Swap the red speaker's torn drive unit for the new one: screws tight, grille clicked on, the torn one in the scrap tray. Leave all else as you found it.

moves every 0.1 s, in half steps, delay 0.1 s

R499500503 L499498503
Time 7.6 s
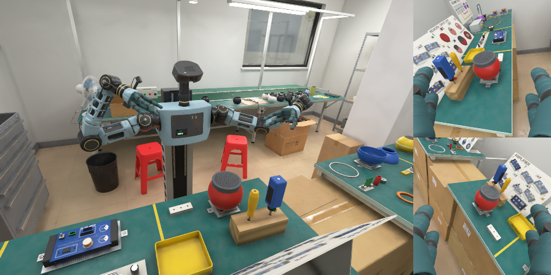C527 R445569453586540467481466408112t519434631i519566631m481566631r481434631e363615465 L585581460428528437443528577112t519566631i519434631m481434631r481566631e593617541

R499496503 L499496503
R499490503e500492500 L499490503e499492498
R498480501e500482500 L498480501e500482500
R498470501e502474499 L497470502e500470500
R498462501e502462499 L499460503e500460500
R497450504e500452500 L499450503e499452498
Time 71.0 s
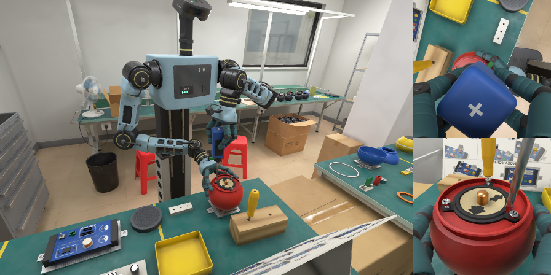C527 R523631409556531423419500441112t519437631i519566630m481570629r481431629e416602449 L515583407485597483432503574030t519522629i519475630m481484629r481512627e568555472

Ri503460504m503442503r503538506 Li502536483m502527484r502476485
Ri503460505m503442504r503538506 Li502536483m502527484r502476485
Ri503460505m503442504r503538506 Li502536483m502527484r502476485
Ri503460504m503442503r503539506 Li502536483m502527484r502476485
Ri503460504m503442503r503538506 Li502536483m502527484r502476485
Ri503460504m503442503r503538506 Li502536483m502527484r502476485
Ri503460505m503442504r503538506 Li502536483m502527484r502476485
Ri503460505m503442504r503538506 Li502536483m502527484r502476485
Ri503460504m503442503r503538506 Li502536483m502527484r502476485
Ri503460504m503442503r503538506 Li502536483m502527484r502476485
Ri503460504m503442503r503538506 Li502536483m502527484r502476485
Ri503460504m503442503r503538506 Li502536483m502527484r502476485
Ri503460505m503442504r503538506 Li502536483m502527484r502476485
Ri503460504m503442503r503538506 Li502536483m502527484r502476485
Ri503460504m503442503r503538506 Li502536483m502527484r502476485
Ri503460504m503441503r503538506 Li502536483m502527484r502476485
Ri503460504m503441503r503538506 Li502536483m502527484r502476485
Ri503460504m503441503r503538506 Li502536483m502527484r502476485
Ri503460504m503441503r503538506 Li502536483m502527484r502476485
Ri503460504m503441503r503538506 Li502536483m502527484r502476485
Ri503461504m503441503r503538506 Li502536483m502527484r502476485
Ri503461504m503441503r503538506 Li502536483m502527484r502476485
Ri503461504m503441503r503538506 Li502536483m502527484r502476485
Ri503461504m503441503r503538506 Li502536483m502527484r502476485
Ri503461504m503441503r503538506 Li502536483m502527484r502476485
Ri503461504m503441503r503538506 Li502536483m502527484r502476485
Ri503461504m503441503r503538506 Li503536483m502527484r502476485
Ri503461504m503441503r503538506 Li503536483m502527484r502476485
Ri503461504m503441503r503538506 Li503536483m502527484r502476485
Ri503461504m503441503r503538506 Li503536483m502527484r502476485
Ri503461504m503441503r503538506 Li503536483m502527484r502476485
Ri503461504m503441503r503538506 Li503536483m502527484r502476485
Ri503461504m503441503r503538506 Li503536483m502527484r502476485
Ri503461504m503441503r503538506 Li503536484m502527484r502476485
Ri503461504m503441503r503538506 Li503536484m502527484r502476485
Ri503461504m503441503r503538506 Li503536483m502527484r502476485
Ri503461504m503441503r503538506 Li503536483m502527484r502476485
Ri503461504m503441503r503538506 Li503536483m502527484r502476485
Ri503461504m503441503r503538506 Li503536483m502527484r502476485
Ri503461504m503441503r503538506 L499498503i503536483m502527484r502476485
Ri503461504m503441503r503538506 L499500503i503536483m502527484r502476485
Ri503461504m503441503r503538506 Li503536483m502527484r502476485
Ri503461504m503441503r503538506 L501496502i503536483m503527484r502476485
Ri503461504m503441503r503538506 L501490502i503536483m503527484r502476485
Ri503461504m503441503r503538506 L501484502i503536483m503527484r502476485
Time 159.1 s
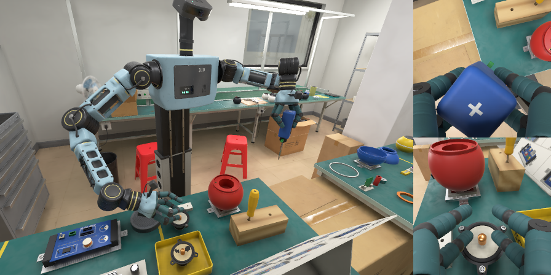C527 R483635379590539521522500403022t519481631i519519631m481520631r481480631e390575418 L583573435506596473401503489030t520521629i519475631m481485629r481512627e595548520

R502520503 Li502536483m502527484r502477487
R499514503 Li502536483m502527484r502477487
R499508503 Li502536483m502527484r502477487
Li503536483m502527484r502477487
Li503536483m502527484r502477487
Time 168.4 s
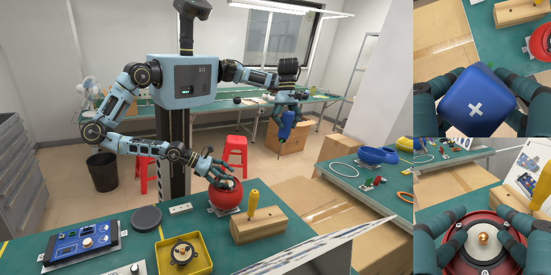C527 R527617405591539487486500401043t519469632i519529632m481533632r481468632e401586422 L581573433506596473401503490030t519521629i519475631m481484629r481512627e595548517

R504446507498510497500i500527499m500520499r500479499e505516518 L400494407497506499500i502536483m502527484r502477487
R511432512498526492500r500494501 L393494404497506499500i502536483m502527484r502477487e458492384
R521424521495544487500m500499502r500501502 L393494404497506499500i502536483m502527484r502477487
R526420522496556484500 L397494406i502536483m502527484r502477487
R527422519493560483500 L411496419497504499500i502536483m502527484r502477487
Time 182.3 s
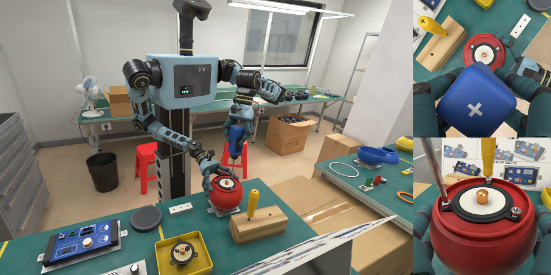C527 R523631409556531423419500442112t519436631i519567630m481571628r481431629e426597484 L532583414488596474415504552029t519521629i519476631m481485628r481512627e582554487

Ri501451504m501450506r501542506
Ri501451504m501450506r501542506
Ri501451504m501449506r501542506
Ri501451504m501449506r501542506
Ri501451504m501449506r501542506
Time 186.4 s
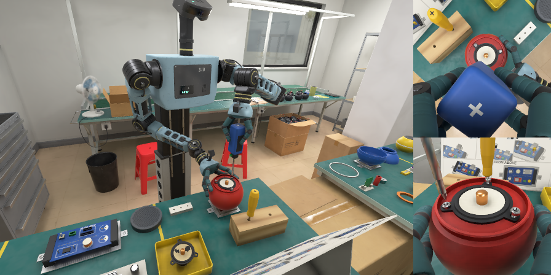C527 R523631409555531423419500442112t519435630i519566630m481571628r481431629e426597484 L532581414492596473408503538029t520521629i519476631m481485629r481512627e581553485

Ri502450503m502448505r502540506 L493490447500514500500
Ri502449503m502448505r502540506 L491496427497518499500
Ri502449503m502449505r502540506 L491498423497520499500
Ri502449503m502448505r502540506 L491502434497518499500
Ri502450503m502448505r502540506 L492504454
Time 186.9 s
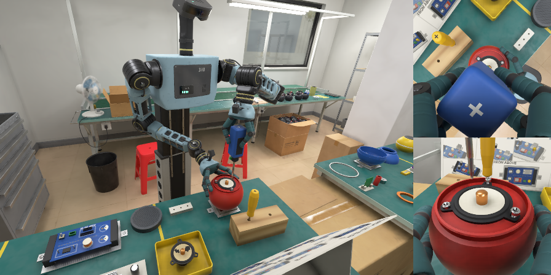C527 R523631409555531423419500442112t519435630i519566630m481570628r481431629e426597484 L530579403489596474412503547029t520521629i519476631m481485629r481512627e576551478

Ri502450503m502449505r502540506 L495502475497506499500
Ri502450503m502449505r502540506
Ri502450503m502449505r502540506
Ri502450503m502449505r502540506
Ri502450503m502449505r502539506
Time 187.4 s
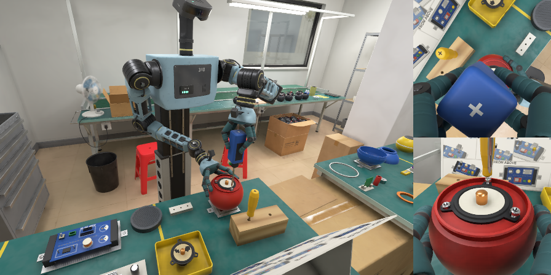C527 R523631409555531423419500442112t519435630i519566630m481570628r481430629e426597484 L530580396488596474415503552029t520521629i519476631m481485629r481512627e572550474

Ri502450503m502449505r502539506
Ri502450503m502449505r502539506
Ri502450503m502449505r502539506 L499498503
Ri502450503m502449505r502539506 L500498504
Ri502449503m502449505r502539506
Ri502449503m502449505r502539506
Ri502449503m502449506r502539507
Ri502450503m502449506r502539507
Ri502450503m502449506r502539507
Ri502450503m502449506r502539507 L500500500
Ri502450503m502449506r502539507 L500506500502500499500
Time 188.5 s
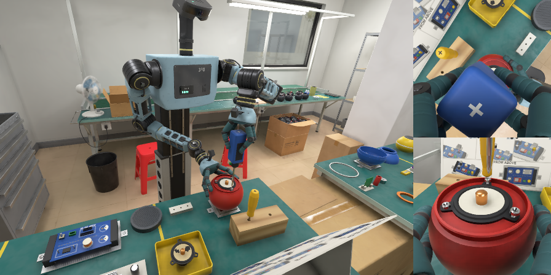C527 R523631408555531423419500442112t519435630i519566630m481570628r481430628e426597484 L530580397488596474415503552029t520521629i519476631m481485629r481512627e572550475

Ri502450503m502449506r502539507 L500512500
Ri502450503m502449506r502539507 L498512501
Ri502450503m502449506r502539507 L498512501
Ri502450503m502449506r502539507 L499512503
Ri502450503m502449506r502539507 L499514503
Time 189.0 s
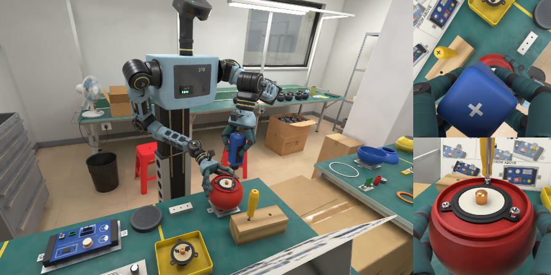C527 R523631408555531423418500442112t519435630i519566630m481570628r481430628e426597484 L530583396488596475415503552029t520521629i519476631m481485629r481512627e572551474

Ri502450503m502449506r502539507 L499518503
Ri502450503m502449506r502539507 L500520500
Ri502450503m502449506r502539507
Ri502450503m502449506r502539507
Ri502450503m502449506r502539507
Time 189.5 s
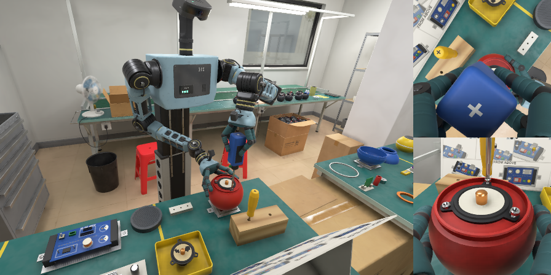C527 R523631409555531423418500442112t519435630i519566630m481570628r481430629e426597484 L530583397488596474415504552029t520521629i519476631m481485628r481512627e572551475

Ri502450503m502449506r502539507
Ri502450503m502449506r502539507
Ri502450503m502449506r502539507
Ri502450503m502450506r502539507
Ri502450503m502450506r502539507
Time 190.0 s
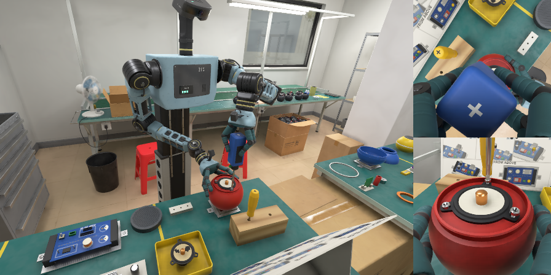C527 R523631409555531423418500442112t519435630i519566630m481570628r481430629e426597484 L530583397488596474415504552029t520521629i519476631m481485628r481512627e572551475

Ri502450503m502449506r502539507
Ri502449503m502449506r502539507
Ri502449503m502449506r502539507
Ri502449503m502450506r502539507
Ri502450503m502450506r502539507
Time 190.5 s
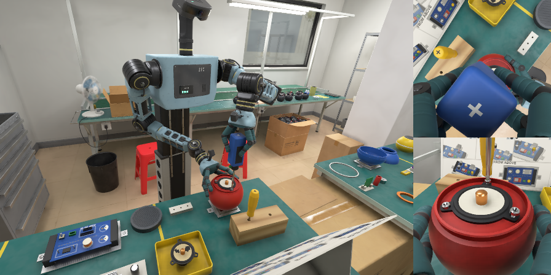C527 R523631409555531423418500442112t519435630i519566630m481570628r481430629e426597484 L530583397488596474415504552029t520521629i519476631m481485628r481512627e572551475

Ri502450503m502450506r502539507
Ri502449503m502450506r502539507
Ri502449503m502450506r502539507
Ri502449503m502450506r502539507
Ri502449503m502450506r502539507
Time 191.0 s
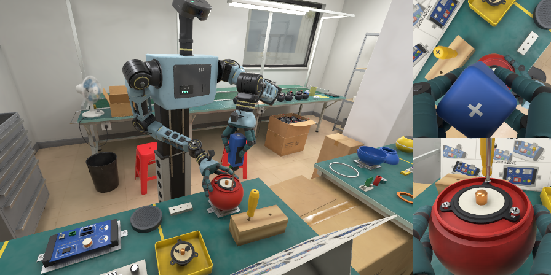C527 R523631409555531423418500442112t519435630i519566630m481570628r481430629e426597484 L530583396488596474415504552029t520521629i519476631m481485628r481512627e572551475

Ri502449503m502450506r502539507
Ri502449503m502450506r502539507
Ri502449503m502450506r502539507
Ri502449503m502450506r502539507
Ri502449503m502450506r502539507
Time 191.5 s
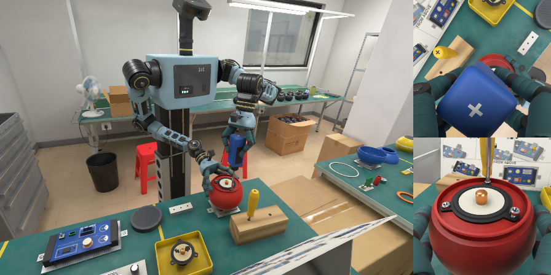C527 R523631409555531423418500442112t519435630i519566630m481570628r481430629e426597484 L530584396488596474415503552029t520521629i519476631m481485629r481512627e572551475

Ri502449503m502450506r502539507
Ri502449503m502450506r502539507
Ri502449503m502450506r502539507
Ri502449503m502450506r502539507
Ri502449503m502450506r502539507 L498510501500502500500
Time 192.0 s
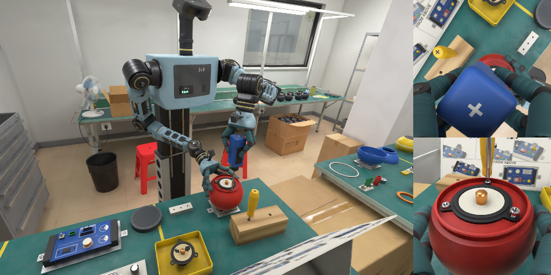C527 R523631409555531422418500442112t519435630i519566630m481570628r481430628e426597484 L530584396488596475414503552029t520521629i519476631m481485628r481512627e572551475

Ri502449503m502450506r502539507
Ri502449503m502450506r502539507
Ri502449503m502450506r502539507
Ri502449503m502450506r502539507
Ri502449503m502450506r502539507
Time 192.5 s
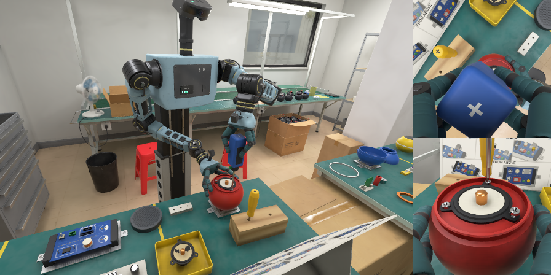C527 R523631409555531422418500443112t519435630i519566630m481570628r481430629e426597484 L530584396489596474414503551030t520521629i519475631m481485628r481513627e572552475

Ri502449503m502450506r502539507
Ri502449503m502450506r502539507
Ri502449503m502450506r502539507 L498506501
Ri502449503m502450506r502539507 L498500501
Ri502449503m502450506r502539507 L498498501
Ri502449503m502450506r502539507
Ri502449503m502450506r502539507 L498496501500498500500
Ri502449503m502450506r502539507 L497496502500490500500e502492499
Ri502449503m502450506r502539507 L497496502500482500500
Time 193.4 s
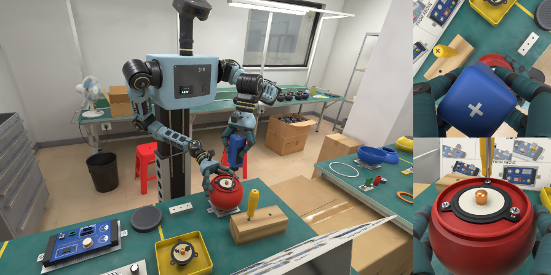C527 R523631409555531422418500443112t519435630i519566630m481570628r481430628e426597485 L530584396489596475413503549029t520521629i519476631m481485628r481513627e572551475

Ri502449503m502450506r502539507 L497496502499480498500
Ri502449503m502450506r502539507 L498494501498484501500
Ri502449503m502451506r502539507 L498492501498492501500
Ri502449503m502451506r502539507 L499488503
Ri502449503m502451506r502539507 L499486503
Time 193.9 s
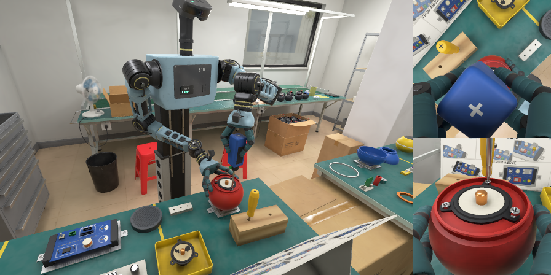C527 R523631409555531423418500442112t519435630i519566630m481570628r481430628e426597484 L530583396492596473408503539029t520521629i519476631m481485629r481512627e572551474

Ri502449503m502451506r502539507 L497480504
Ri502449503m502451506r502539507 L496476505
Ri502449503m502451506r502539507 L483478514500504500500
Ri502449503m502451506r502539507 L466486526500510500500
Ri502449503m502451506r502539507 L449494540500516500500
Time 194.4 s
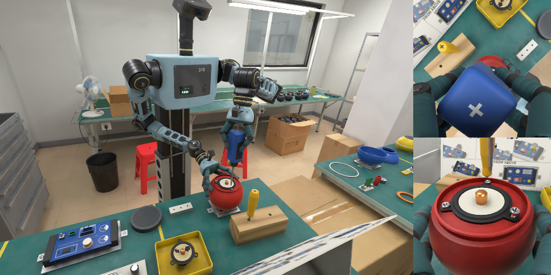C527 R523631409555531423418500442112t519435630i519566630m481570628r481430628e426597484 L528579398491596473408503540029t520521629i519476631m481485629r481512627e572549474

Ri502449503m502451506r502539507 L438498549500520500500
Ri502449503m502451506r502539507 L441502547500520500500
Ri502449503m502451506r502539507 L452504536502516499500
Ri502449503m502451506r502539507 L470504524502510499500
Ri502449503m502451506r502539507
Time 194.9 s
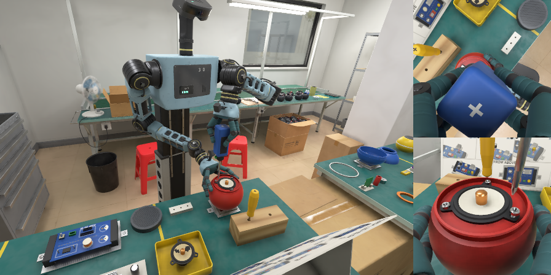C527 R523631409555531423418500442112t519435630i519566630m481570628r481430628e426597484 L517580406488596474414504552029t520521629i519476631m481485629r481512627e571551474

Ri502449503m502451506r502539507
Ri502449503m502451506r502539507
Ri502449503m502451506r502539507
Ri502449503m502451506r502539507
Ri502449503m502451506r502539507 L498502501
Ri502449503m502451506r502539507 L497508502
Ri502449503m502451506r502539507 L497512504
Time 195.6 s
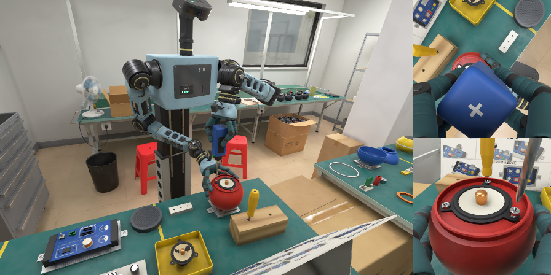C527 R523631409555531423418500442112t519435630i519566630m481570628r481430628e426597484 L516580407488596475415503553029t520521629i519476631m481485629r481512627e571552474

Ri502449503m502451506r502539507 L499512503
Ri502449503m502451506r502539507 L501512502
Ri502449503m502451506r502539507 L501512502
Ri502449503m502451506r502539507 L498514501
Ri502449503m502451506r502539507 L498518501
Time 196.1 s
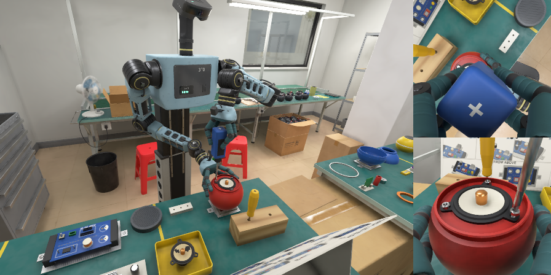C527 R523631409555531423418500442112t519435630i519566630m481570628r481430628e426597484 L516583407488596475415503553029t520521629i519476631m481485629r481512627e571553474

Ri502449503m502451506r502539507 L498520501
Ri502449503m502451506r502539507
Ri502449503m502451506r502539507
Ri502449503m502451506r502539507
Ri502449503m502451506r502539507
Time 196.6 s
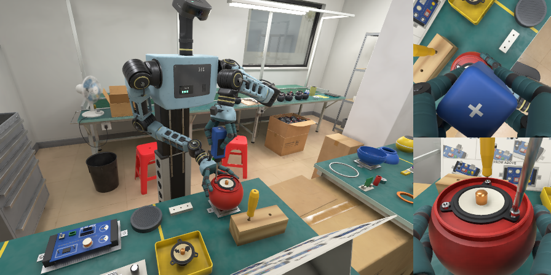C527 R523631409555531423419500442112t519435630i519566630m481570628r481430629e426597484 L515583407489596474415504553029t520521629i519476630m481485628r481512627e571553475

Ri502449503m502451506r502539507
Ri502449503m502452506r502539507
Ri502449503m502452506r502539507
Rt499532505i502449503m502452506r502539507
Ri502449503m502452506r502539507
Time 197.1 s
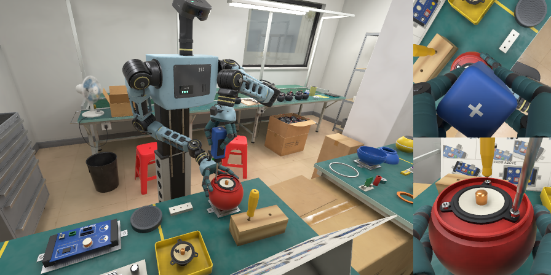C527 R523631409555531423419500442112t519435630i519566630m481570628r481430629e426597484 L515583407489596474415504553029t520521629i519476630m481485628r481512627e571553475

Ri502449503m502452506r502539507
Ri502449503m502452506r502539507
Ri502449503m502452506r502539507
Ri502449503m502452506r502539507
Ri502449503m502452506r502539507
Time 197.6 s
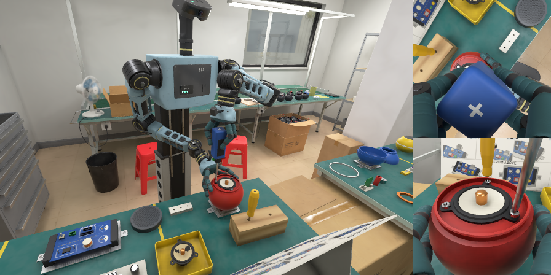C527 R523631409555531423419500442112t519435630i519566630m481570628r481430628e426597484 L515583407489596474415504553029t520521629i519476630m481485628r481512627e571553475

Ri502449503m502452506r502539507
Ri502449503m502452506r502539507
Ri502449503m502452506r502539507
Ri502449503m502452506r502539507
Ri502449503m502452506r502539507
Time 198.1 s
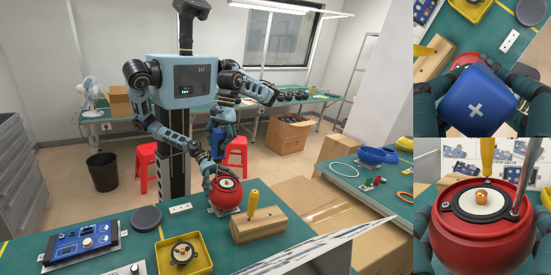C527 R523631409555531423419500442112t519435630i519566630m481570628r481430628e426597484 L515584407489596474415504553029t520521629i519476630m481485628r481512627e571554475

Ri502449503m502452506r502539507
Ri502449503m502452506r502539507
Ri502448503m502452506r502539507
Ri502448503m502452506r502539507
Ri502448503m502452506r502539507
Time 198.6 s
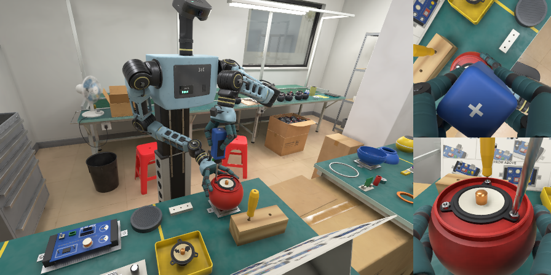C527 R523631409555531423419500442112t519435630i519566630m481570628r481430628e426597484 L515584407489596474415504553029t520521629i519476630m481485629r481512627e571554475

Ri502448503m502452506r502539507
Ri502448503m502452506r502539507
Ri502448503m502452506r502539507
Ri502448503m502452506r502539507
Ri502448503m502452506r502539507
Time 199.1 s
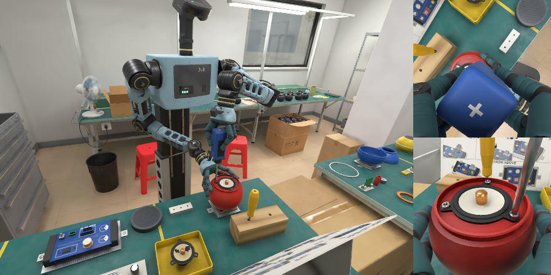C527 R523631409555531422418500442112t519435630i519566630m481570628r481430628e426597484 L516584407489596474415504552029t520521629i519476631m481485628r481512627e571554475

Ri502448503m502452506r502539507
Ri502448503m502452506r502539507
Ri502448503m502452506r502539507
Ri502448503m502452506r502539507
Rt498533505i502448503m502452506r502539507
Ri502448503m502452506r502539507
Ri502448503m502452506r502539507 L499506498
Ri502448503m502452506r502539507 L499500498
Ri502448503m502452506r502539507 L499498498
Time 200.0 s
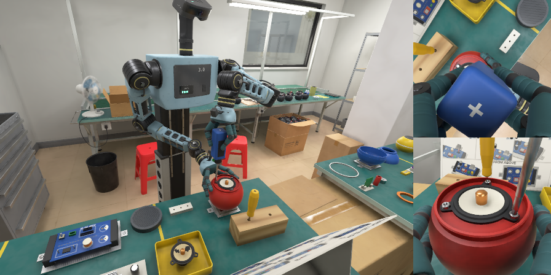C527 R523631409555531422418500442112t519435630i519566630m481570628r481430628e426597484 L516584407489596475414503551029t520521629i519476631m481485628r481513627e571554475

Ri502448503m502452506r502539507
Ri502448503m502452506r502539507 L498498501500498500500
Ri502448503m502452506r502539507 L497498502500490500500e502494499
Ri502448503m502453506r502539507 L495498503500482500500
Ri502448503m502453506r502539507 L497498502500478500500
